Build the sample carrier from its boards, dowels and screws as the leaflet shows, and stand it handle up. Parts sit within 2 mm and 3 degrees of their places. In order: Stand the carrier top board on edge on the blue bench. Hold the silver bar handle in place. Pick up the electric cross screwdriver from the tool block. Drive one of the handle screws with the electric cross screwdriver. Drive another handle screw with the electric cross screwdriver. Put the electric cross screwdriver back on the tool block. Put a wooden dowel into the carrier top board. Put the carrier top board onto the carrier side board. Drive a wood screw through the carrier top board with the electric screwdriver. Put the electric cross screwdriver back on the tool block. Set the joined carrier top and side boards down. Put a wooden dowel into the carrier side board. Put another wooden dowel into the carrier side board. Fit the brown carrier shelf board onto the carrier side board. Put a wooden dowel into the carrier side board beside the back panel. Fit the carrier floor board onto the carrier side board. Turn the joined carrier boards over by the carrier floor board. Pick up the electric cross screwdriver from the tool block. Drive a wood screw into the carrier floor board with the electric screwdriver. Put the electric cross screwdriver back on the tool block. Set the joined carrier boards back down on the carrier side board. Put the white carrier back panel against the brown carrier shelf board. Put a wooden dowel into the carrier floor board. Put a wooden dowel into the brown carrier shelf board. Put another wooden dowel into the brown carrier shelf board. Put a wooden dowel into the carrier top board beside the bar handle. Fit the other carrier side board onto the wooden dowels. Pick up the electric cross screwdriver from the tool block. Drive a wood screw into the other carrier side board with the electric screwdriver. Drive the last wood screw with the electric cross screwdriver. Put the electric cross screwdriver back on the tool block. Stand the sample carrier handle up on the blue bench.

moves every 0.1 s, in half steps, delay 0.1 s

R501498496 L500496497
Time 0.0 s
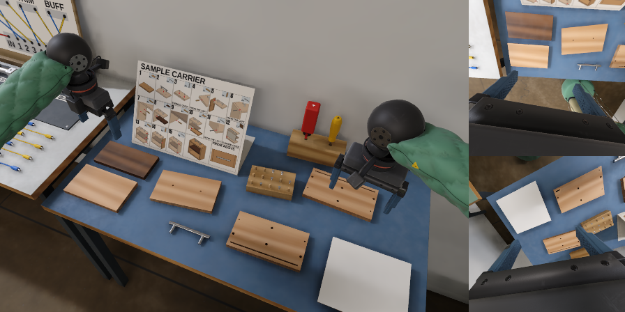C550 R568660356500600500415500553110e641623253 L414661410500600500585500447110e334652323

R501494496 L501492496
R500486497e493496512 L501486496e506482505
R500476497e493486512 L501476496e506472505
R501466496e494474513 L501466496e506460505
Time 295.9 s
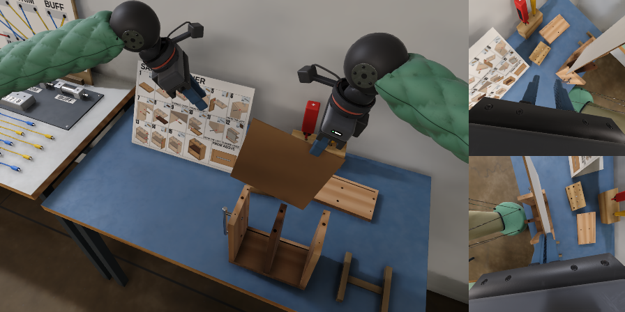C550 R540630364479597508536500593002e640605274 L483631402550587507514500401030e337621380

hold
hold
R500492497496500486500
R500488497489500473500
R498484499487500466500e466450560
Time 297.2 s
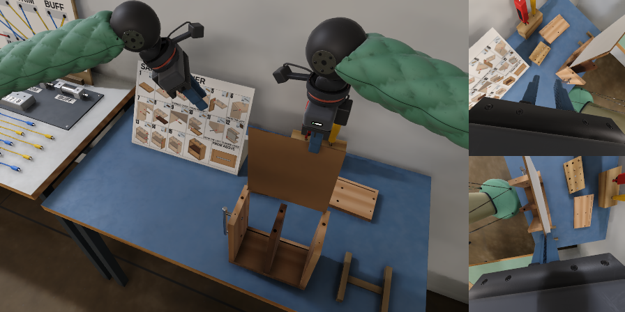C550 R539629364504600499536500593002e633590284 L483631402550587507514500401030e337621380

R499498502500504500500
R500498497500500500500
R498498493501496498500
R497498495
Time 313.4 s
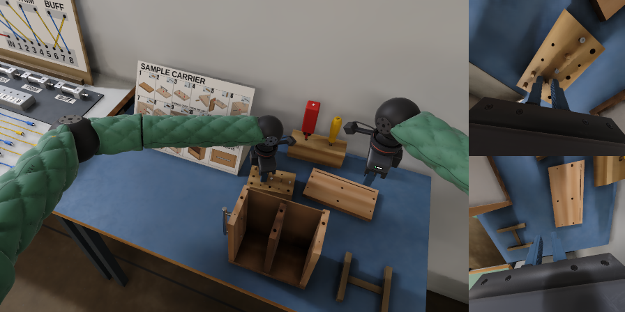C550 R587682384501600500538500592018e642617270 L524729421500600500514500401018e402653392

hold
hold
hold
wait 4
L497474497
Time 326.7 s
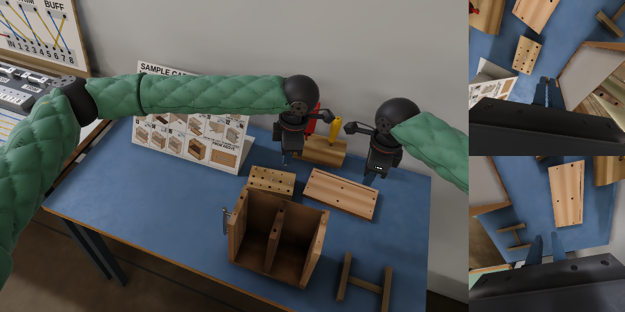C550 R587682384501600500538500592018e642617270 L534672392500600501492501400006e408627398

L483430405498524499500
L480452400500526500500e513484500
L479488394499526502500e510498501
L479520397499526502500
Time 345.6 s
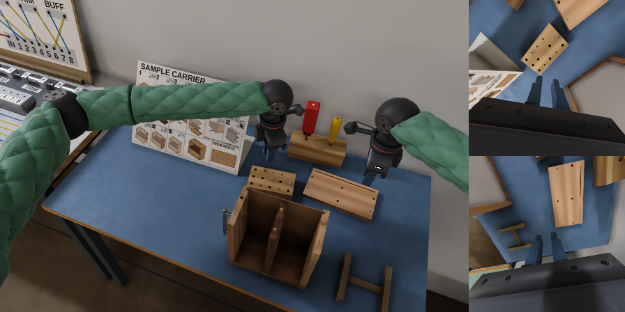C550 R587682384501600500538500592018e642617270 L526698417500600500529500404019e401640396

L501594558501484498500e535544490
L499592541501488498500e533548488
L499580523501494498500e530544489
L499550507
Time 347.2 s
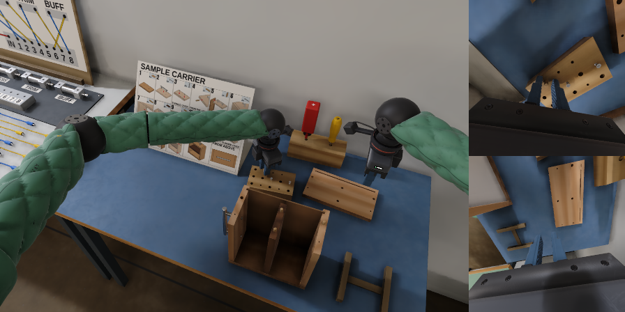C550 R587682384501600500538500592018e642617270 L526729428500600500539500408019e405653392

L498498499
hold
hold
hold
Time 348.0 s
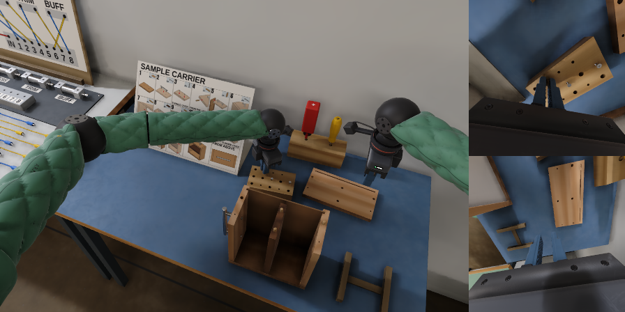C550 R587682384501600500538500592018e642617270 L526729428500600500539500408006e405653392

L497454497
L496444499e512476507
L497442495500502500500
L491424482500506500500
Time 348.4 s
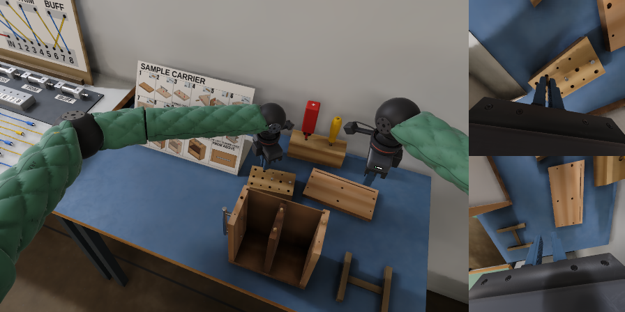C550 R587682384501600500538500592018e642617270 L526721428500600500539500408006e404648394

L487410466500508500500
L482400459500510500500
L483398455500510500500e489460509
L482402453497512500500e488460508
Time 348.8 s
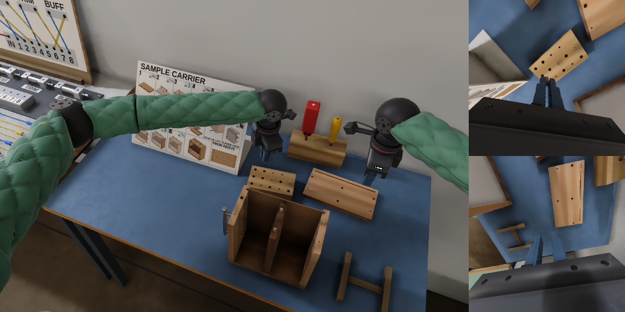C550 R587682384501600500538500592018e642617270 L523702421500600501533501406006e398640396

L480402452497512500500e489464507
L480406446499512502500e491468505
L478408442500514500500e491466505
L476414438500516500500e489468504
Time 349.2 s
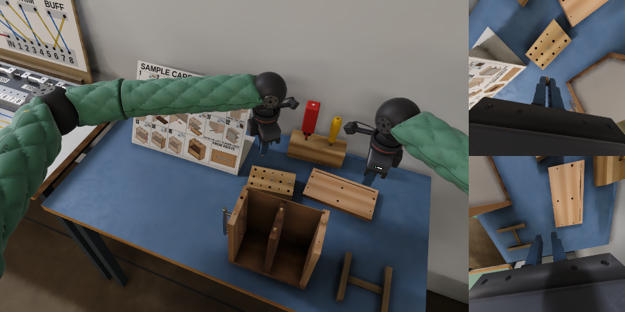C550 R587682384501600500538500592018e642617270 L520683411500600501525501403006e393631397

L475418433497516500500e492470504
L472426424499518502500
L469434419499520502500
L465452411499522502500
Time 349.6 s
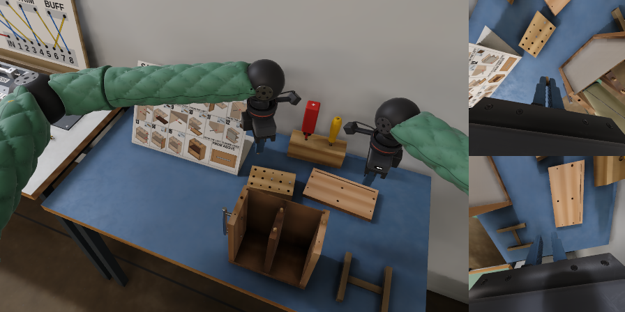C550 R587682384501600500538500592018e642617270 L515667396500600501513501401006e388625397

L464472405497524500500
L463504404497524500500e484508497
L465528408498524499500e487522494
L475548433500516500500e491532495
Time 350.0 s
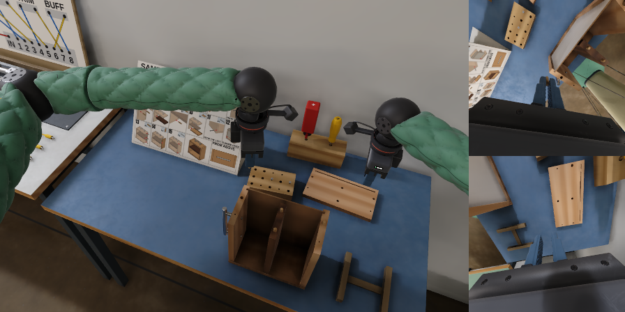C550 R587682384501600500538500592018e642617270 L508664377500600500496500400006e384625397

L485550462499508502500
L493536484499504502500
hold
L497498497
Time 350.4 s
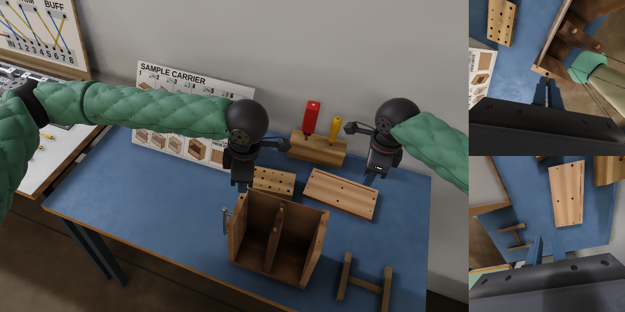C550 R587683384501600500538500592018e642617270 L505672370499600500490500401006e383629396

hold
hold
hold
L498512499
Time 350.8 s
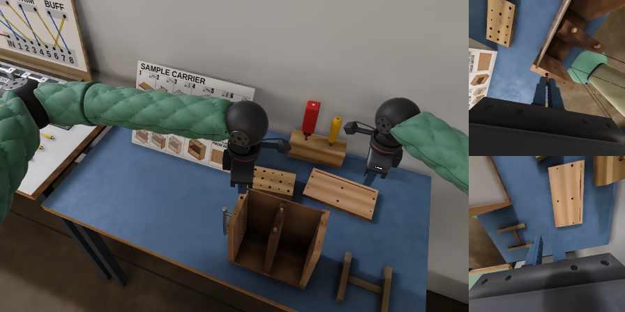C550 R587682384501600500538500592018e642617270 L505672370499600500490500401006e383629396

L498524499
L497522500498498499500
L496514499
L497508497
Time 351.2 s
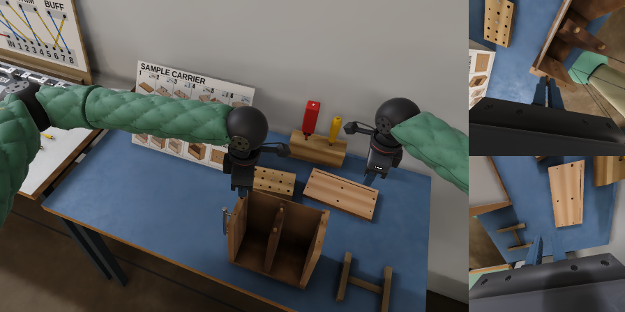C550 R587683384501600500538500592018e642617270 L505677370500600499490499400006e382632395

L497506497
L498504499
L498502499
hold
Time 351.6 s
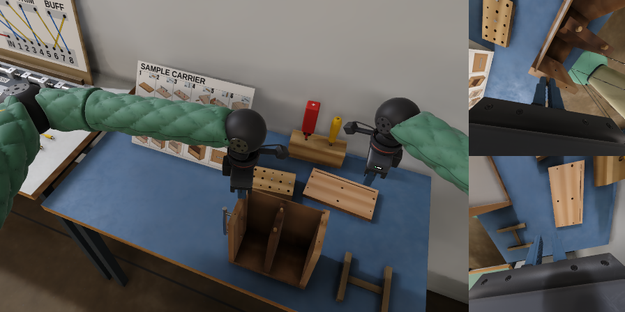C550 R587682384501600500538500592018e642617270 L505678370500600499490499400006e382632395

hold
L498506499
L498514499
L498518499
L498518499
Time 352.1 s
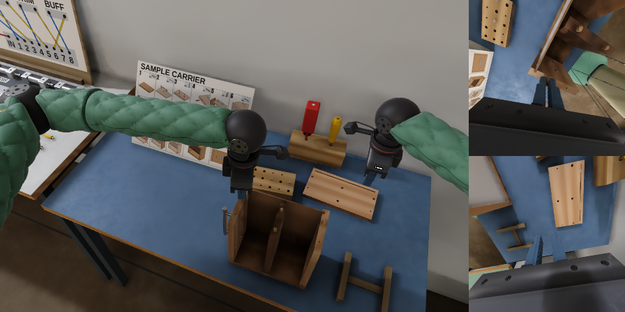C550 R587682384501600500538500592018e642617270 L505679370500600499490499400006e382633395

L498518499
L498514499
L498508499
L498500499500500500510
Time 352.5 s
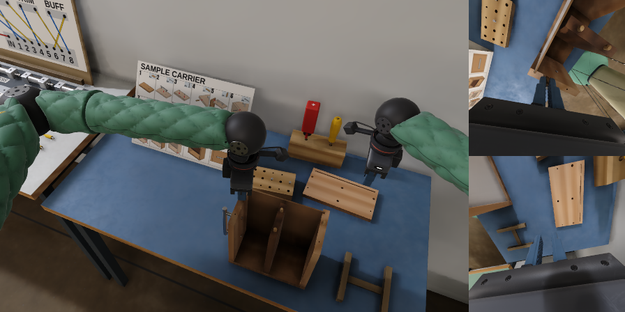C550 R587682384501600500538500592018e642617270 L505679370500600500490500400006e382633395

hold
hold
hold
L497494497
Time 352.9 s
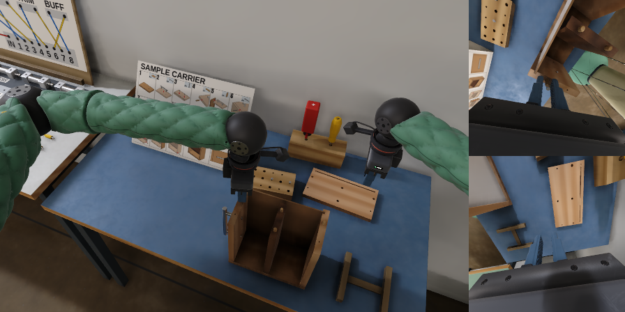C550 R587683384501600500538500592018e642617270 L506680370500600499490499400016e383634395

L497486497
L497478497
L498476499
L498478496
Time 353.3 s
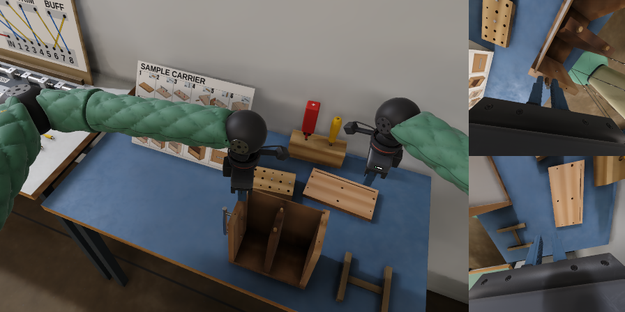C550 R587682384501600500538500592018e642617270 L505677370500600500490500400016e383632395

L496486486
L494496476
L495506481
L496512492
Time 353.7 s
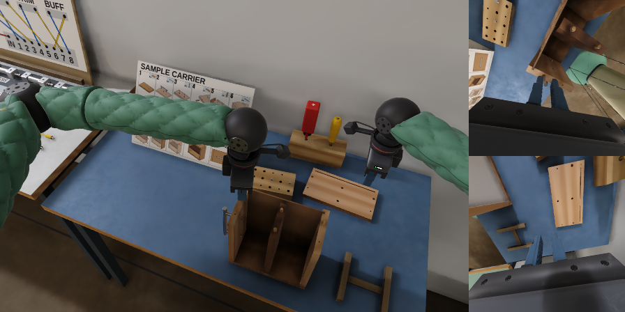C550 R587682384501600500538500592018e642617270 L505676367500600500490500400016e383632396

L497516497
L496522499
L496530499
L497536500
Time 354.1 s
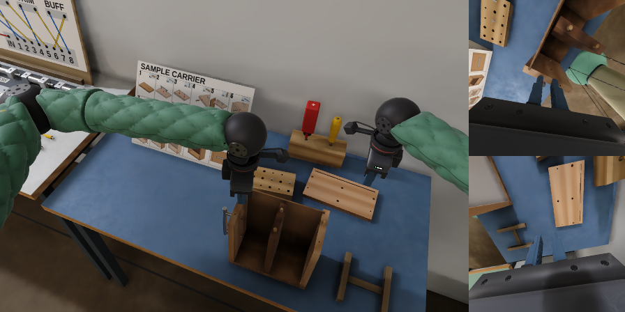C550 R587682384501600500538500592018e642617270 L505677367500600501490501400017e383633395

L496538499
L496542499e500516497
Le500516497
hold
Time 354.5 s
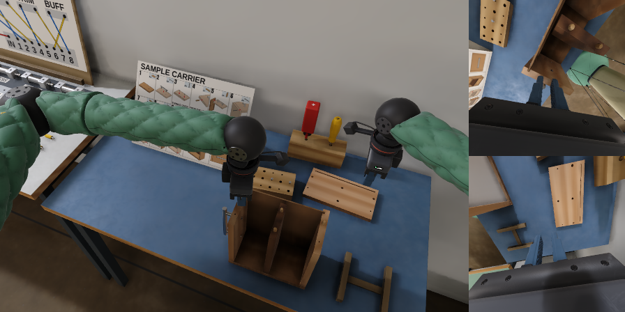C550 R587682384501600500538500592018e641617271 L505679367500600501490501400016e383633395

hold
L496526499
L497520497
L497512497
L496506499
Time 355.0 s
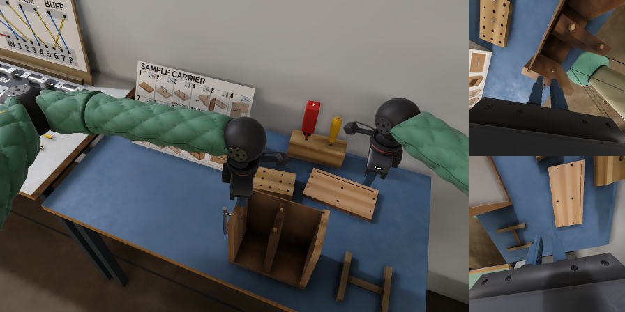C550 R587683384501600500538500592018e641617271 L505679367500600501490501400016e383633395

L497504497
hold
hold
hold
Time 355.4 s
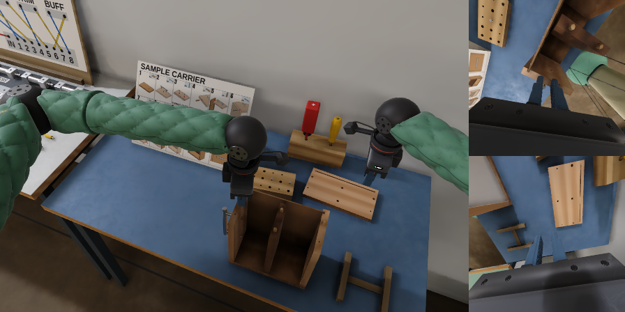C550 R587682384501600500538500592018e642617270 L505679367500600500490500400016e383633395

L496468499
L496432499
L498408499
L498414496
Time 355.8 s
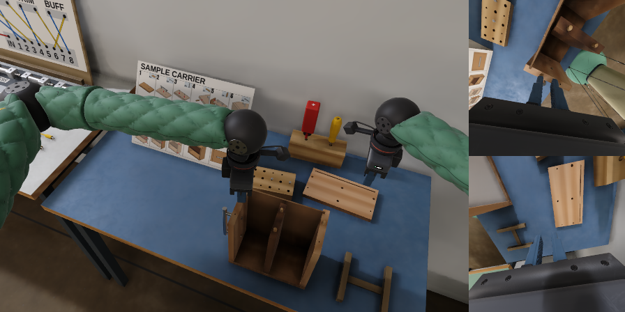C550 R587682384501600500538500592018e642617270 L505670367500600500490500400016e384628396

L497444497
hold
hold
hold
